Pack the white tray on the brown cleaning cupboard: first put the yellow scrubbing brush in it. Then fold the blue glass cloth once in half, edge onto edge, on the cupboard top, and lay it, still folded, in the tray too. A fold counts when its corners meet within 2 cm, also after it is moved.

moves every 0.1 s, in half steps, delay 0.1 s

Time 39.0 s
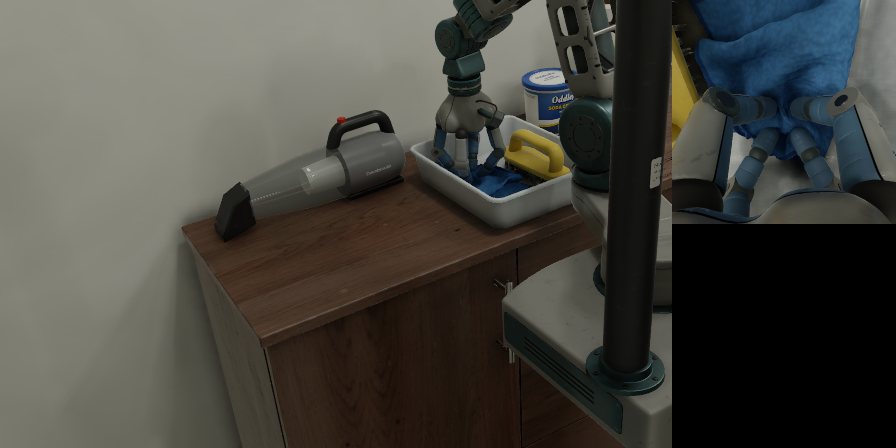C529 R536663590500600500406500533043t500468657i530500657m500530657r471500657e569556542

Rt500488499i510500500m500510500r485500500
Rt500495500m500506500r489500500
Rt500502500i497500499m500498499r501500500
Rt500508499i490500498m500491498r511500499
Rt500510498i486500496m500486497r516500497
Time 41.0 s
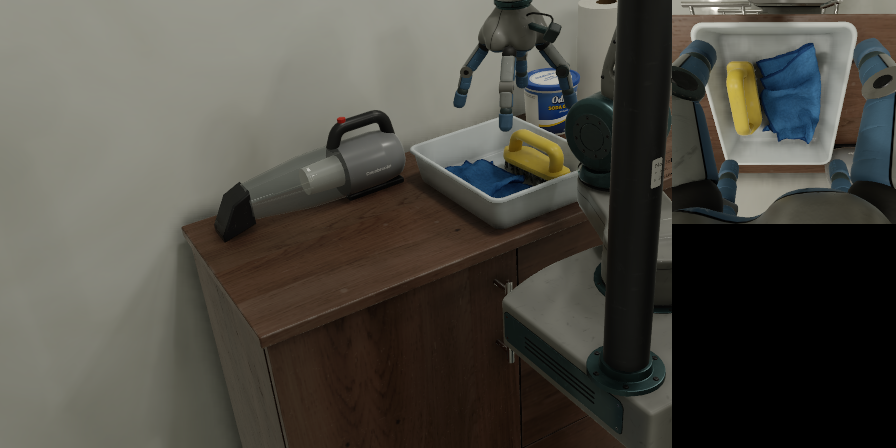C529 R554620566499600501406499533160t500408657i593500657m500593658r407500658e595556507

hold
R500502500t500506500i493500500m500494500r506500500
R496512505498500501500t500512500i488500500m500488500r512500500
R493522507496500505500t500511500i488500500m500489500r512500500
R491526509495500506500t500511500i489500500m500489500r511500500
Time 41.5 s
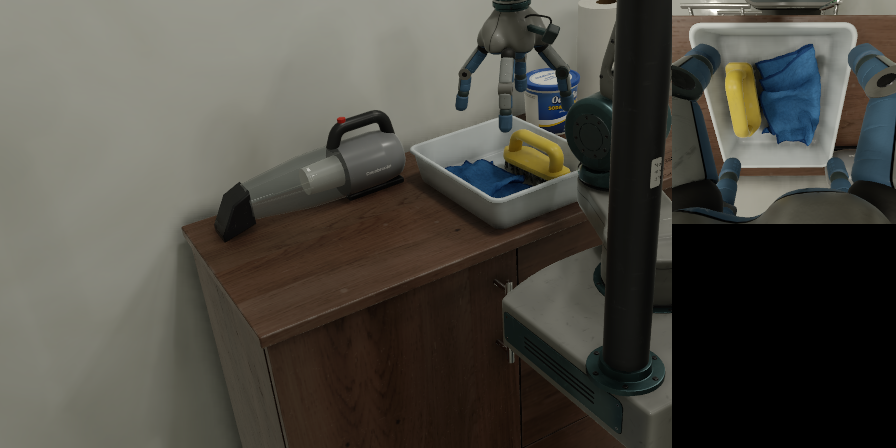C529 R553622567499600499406499533150t500416658i585500658m500585658r415500658e594556507

R493528510496500505500t500511500i489500500m500489500r511500500
R491528511496498505500t500511500i489500500m500489500r511500500
R491528511496498505500t500511500i489500500m500489500r511500500
R492528513496500505500t500511500i489500500m500489500r511500500
R493528510496500505500t500511500i489500500m500489500r511500500
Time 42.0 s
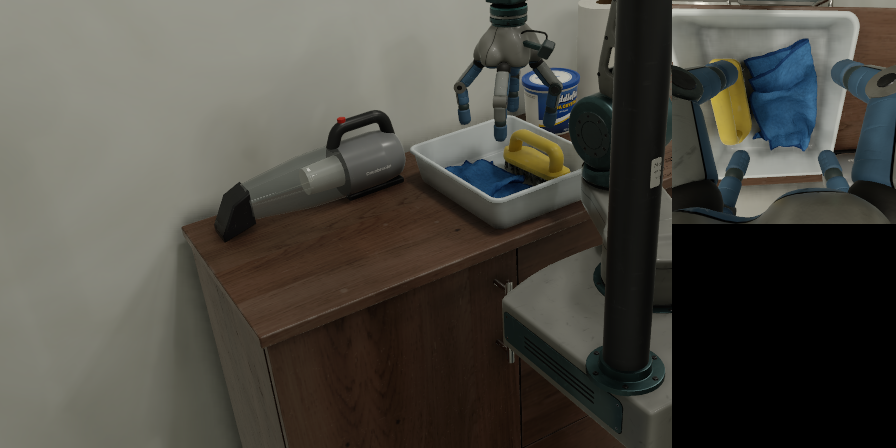C529 R550630570495600495405496532117t500433658i569500658m500569658r431500658e591554512

R493528510496500505500t500511500i489500500m500489500r511500500
R493528510497500507500t500511500i489500500m500489500r511500500
R493528510497500507500t500512500i488500500m500489500r511500500
R494528509496498505500t500512500i488500500m500488500r512500500
R493528507496498505500t500512500i488500500m500488500r512500500
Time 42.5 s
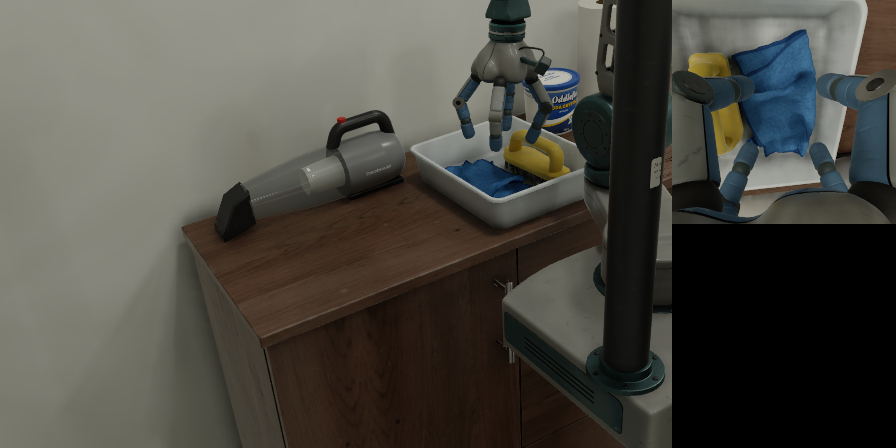C529 R548638572489599491405493532079t500453658i550500658m500551658r449500658e588553519

R493528507t500506500i489500500m500488500r512500500
R495528506t500504499i494500499m500494499r506500499
R495528506500500500500t500503499m500497499r503500499
R495530506t500501500i498500500m500498500r502500500
R495530506
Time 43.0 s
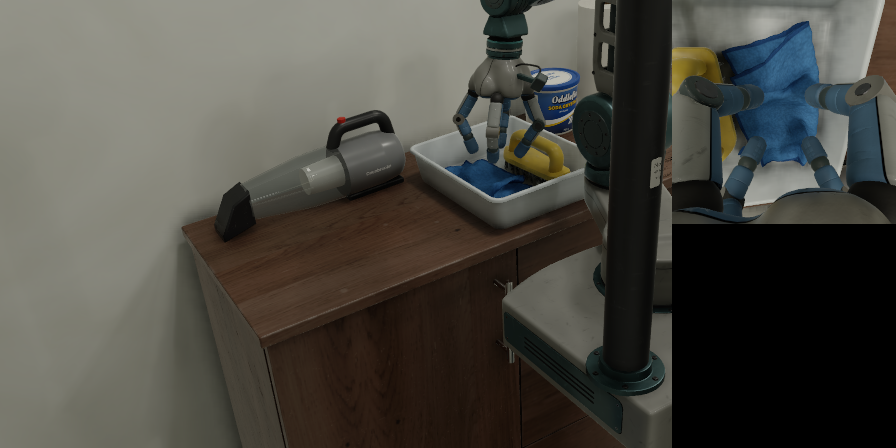C529 R546646574488599490405492532060t500461657i540500657m500540657r459500657e586552524

R497530502m500499500
R497530502r501500500
R500530503
R500530500
R500534500
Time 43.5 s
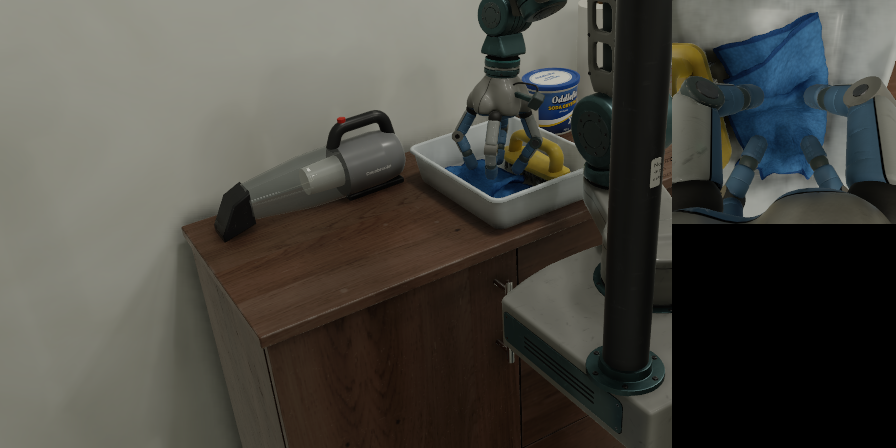C529 R546654575488599490405492532060t500461658i539500658m500539657r461500658e584552528

R500536500
R500532500
R500524497
R506514488
R510506480t500496500i504500500m500504500r496500500
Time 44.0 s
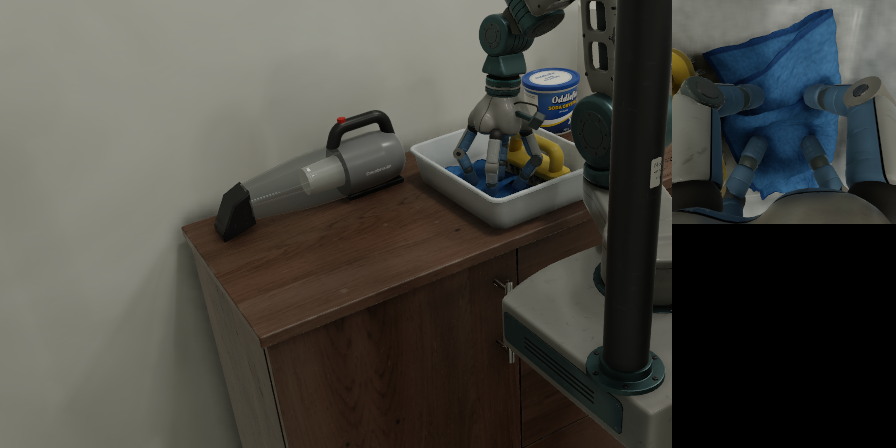C529 R546662574488599490405492531060t500461658i539500658m500539657r461500657e582553531

R508500480498500504500r495500500
R502498486496498508500t500495500i505500500m500505500r493500500
R500498490496498508500t500494500i506500500m500506500r490500500
R500498490496498508500i505500500m500505500r491500500
R500496490496498508500t500493500i508500500m500508500r487500500
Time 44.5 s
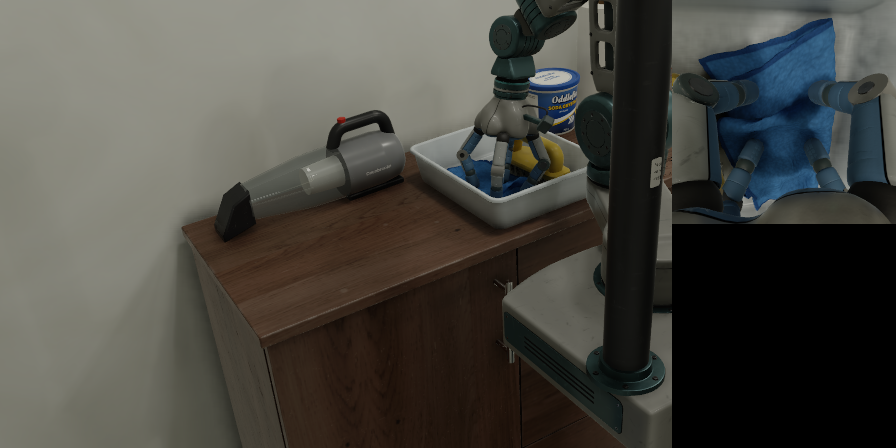C529 R547661570483598488406487530075t500453658i546500658m500547658r452500657e585553529

R501496492494498509500m500506500
R501496492494498509500t500492500i509500500m500509500r486500500
R500496493496498508500i506500500m500506500
R499496491496498508500t500491500i509500500m500509500r486500499
R499496491496498508500t500494500i506500500m500506500
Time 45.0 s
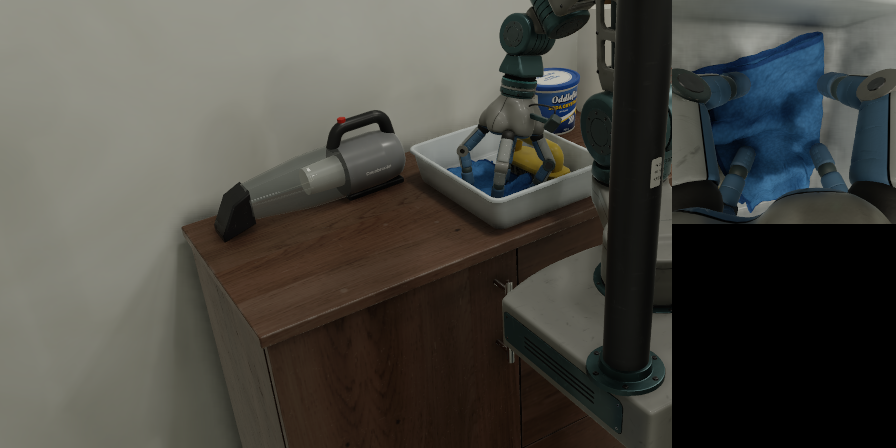C529 R547660568476596484406481529095t500442658i557500658m500557658r437500657e587553529

R501496492494500509500t500491500i509500500m500509500r487500499
R501496492494500509500t500494500
R501496492496498508500t500491500i510500500m500509500r488500499
R501496492496498508500m500507500
R501496492496500508500t500492500i509500500m500509500r488500499
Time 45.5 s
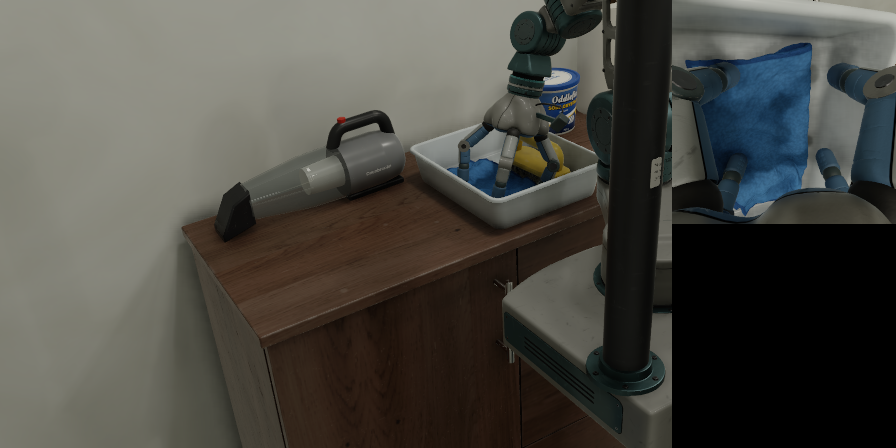C529 R547658565469593480407475529119t500430658i569500658m500569658r422500656e589553529

R500496493496500508500r492500500
R499496496496500505500r495500500
Rr499500501
Rr502500501
R500502500r504500501
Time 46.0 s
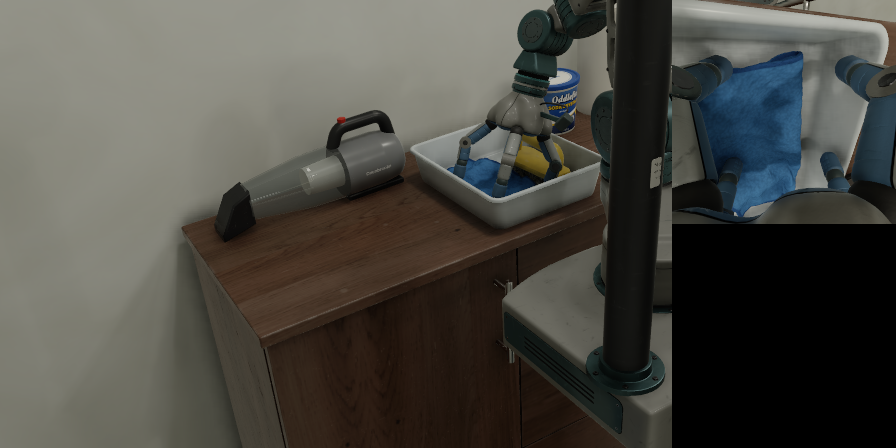C529 R547657564466591479408472529130t500425658i575500658m500575658r417500657e590553529

Rr505500501
Rr506500501
Rr507500501
Rr506500501
Rr506500501
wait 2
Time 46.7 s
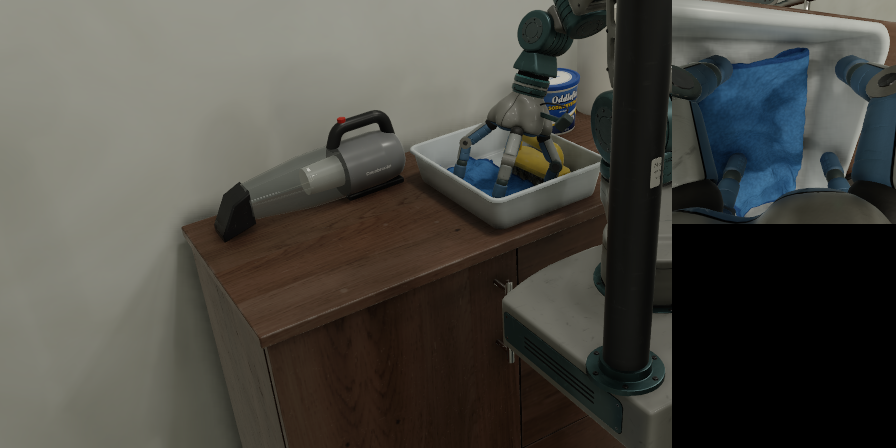C529 R547658564466591479408473529130t500425658i575500658m500575658r425500658e590553529

hold
hold
R500472500
R498444504r501500500
R493428525499504496500r499500500
R486430552499510488500
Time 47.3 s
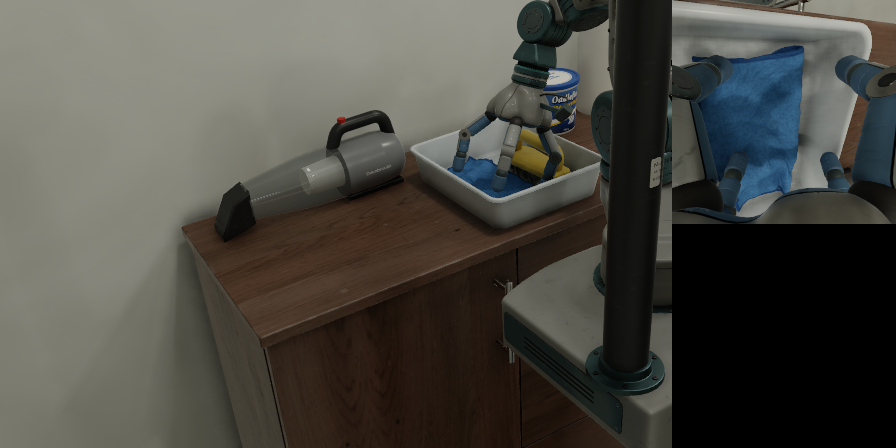C529 R547652564466591479408473530130t500425658i575500658m500575658r426500658e591552526

R478452579499514481500
R472478596499518478500
R472494596500518480500
R477498578500516483500
R488498545
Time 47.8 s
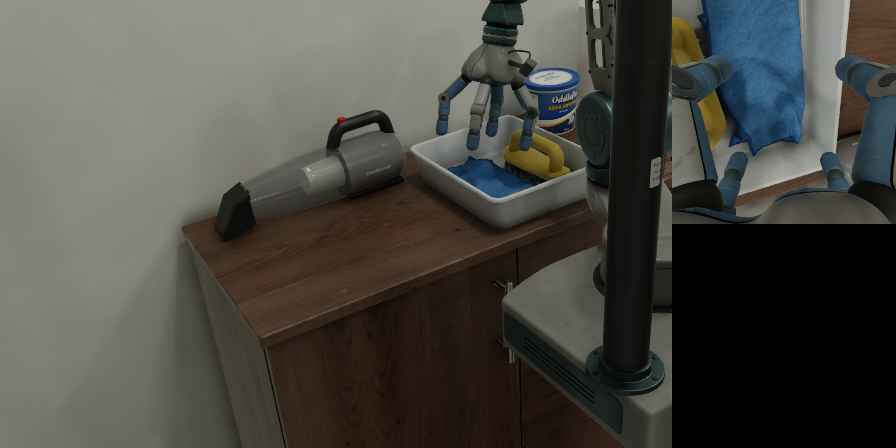C529 R541641586479596482410488542130t500425658i575500658m500575658r426500658e581554540

R494498516502504496500
hold
hold
hold
Rt500516505i494500503m500495503r505500503
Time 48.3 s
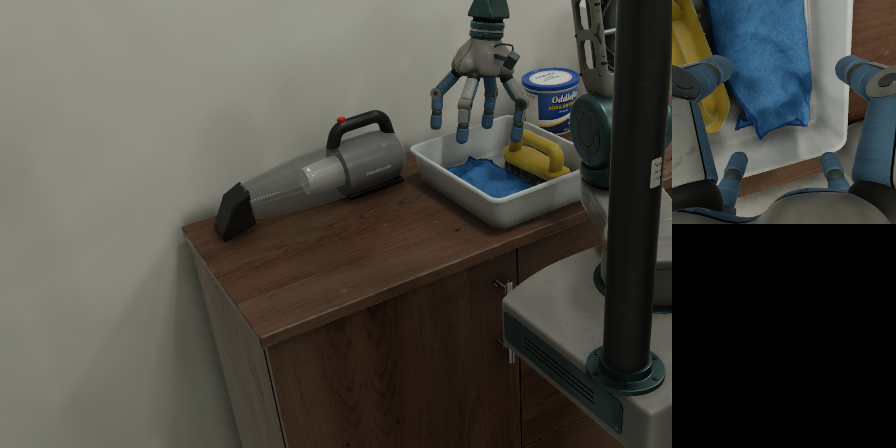C529 R540641590482597483411491545130t500425658i575500658m500575658r426500658e579555541

Rt500544508i478500508m500479509r522500508
Rt500569501i463500510m500463510r537500510
Rt500580482i458500506m500457506r543500506
Rt500561476i471500502m500470502r529500502
hold
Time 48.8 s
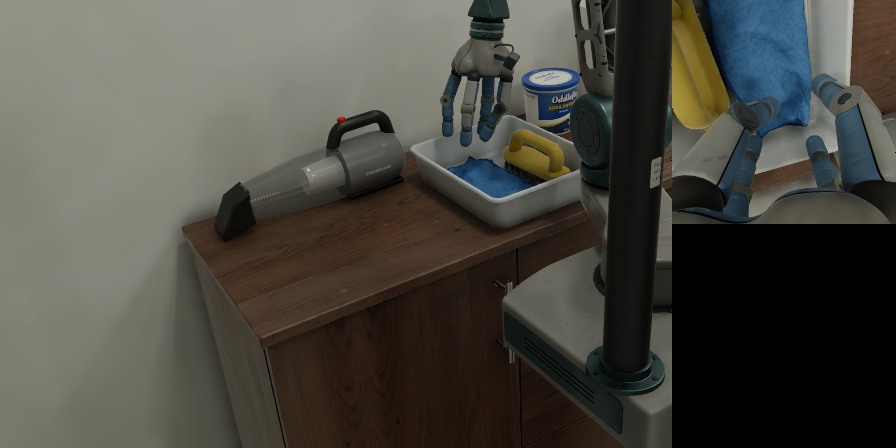C529 R540641590482597483411491545010t500508655i537500668m500537668r463500668e580555541

Rt500511493i492500500m500492499r508500499
Rt500505496r504500500
R500504503500498503500m500492499
R498514514502494513500t500504496
R495528528503490525500t500505495i501500500m500493499
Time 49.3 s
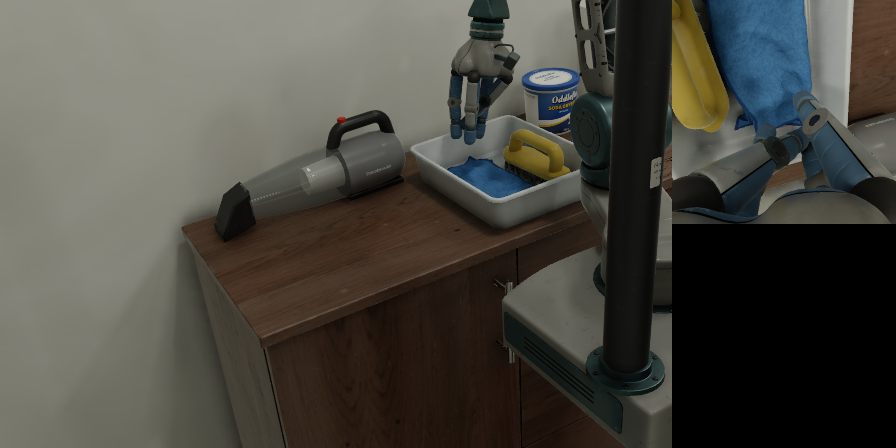C529 R540641590480596483411489544000t500521648i526500668m500533669r474500668e580555543

R496536532504488529500i500500499
R495540531504488529500t500507494m500497499
R496542522505492524500t500506495m500498499
R497544517502496516500m500499499
R499540508501496509500i500500501m500497499
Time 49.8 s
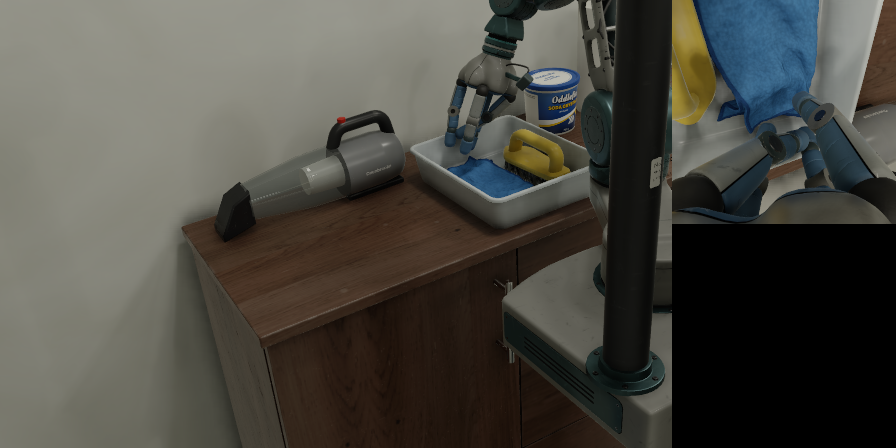C529 R538650597461591483412469536000t500522647i525500667m500534669r475500668e584559552

R498534504i499500500
R500526500i499500500m500496499
R502520499
R507512503i501500500m500496499
R513504505t500505496m500495499
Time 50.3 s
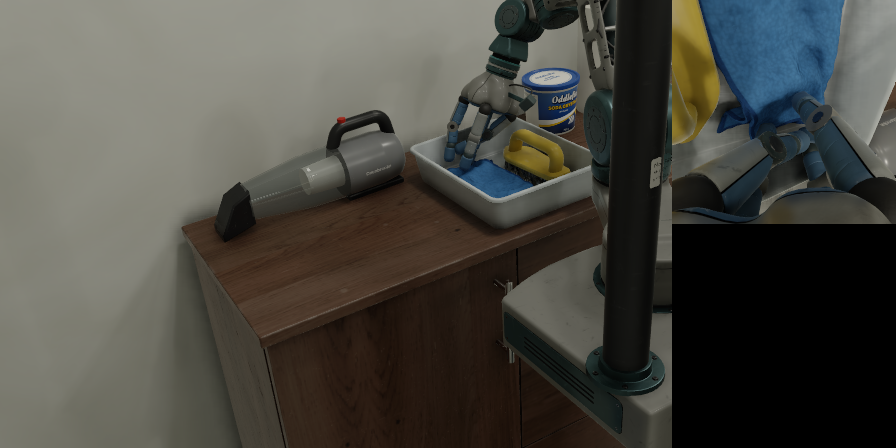C529 R538659599458589482413465534000t500523646i524500667m500534668r475500668e584561557

R517500507r499500500
R516500508m500495500r498500500
R514500510
R516500508t500505496
R517500507t500506496
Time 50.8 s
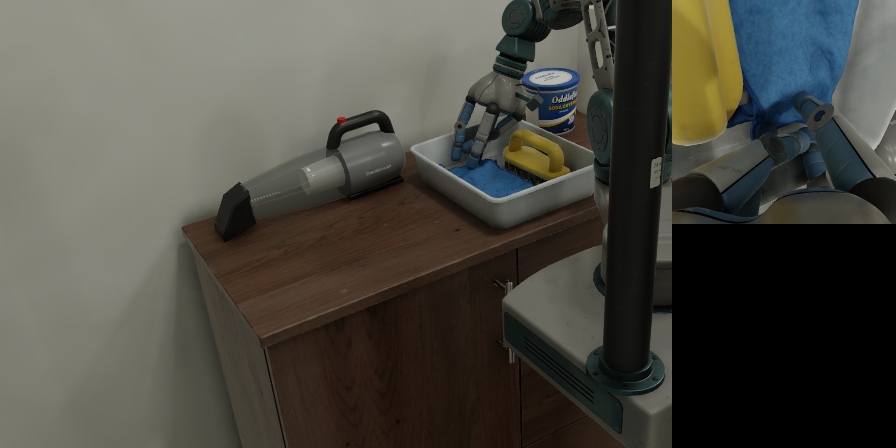C529 R541659600458589483413465534000t500523646i525500667m500534668r476500667e586562558

R515498507r498500501
R508486504t500504497
R504474502497502500500t500506495
R503464500490502497500t500507494r501500500
R504458499480502497500t500506495r500500499
